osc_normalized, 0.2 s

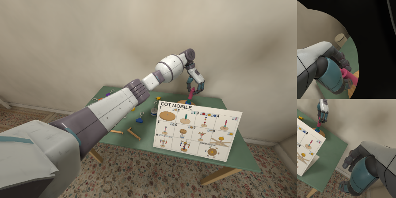R 617 -408 362, 0 0 -100, 92 38 0, 38, tips 21 29 153, 34 87 154, 9 87 154. L 900 54 189, 1 0 -100, 19 98 0, 20, tips 21 -38 152, 34 -78 154, 9 -79 153. Base. Head 30 42. Camera 218 42 646, 64 37 -67, 50 -87 0

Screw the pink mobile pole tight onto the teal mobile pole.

[0.000, 0.000, 0.000, 0.000, 0.000, 0.000, 0.36, 0.000, 0.000, 0.000, 0.000, 0.000, 0.000, 0.000, 0.000, 0.000, 0.008, 0.005, 0.001, 0.002, -0.004, -0.286, 0.65, 0.000, 0.021, 0.004, 0.003, -0.012, 0.003, 0.000, -0.015, 0.002, 0.000, 0.000, 0.000, 0.000, 0.000]
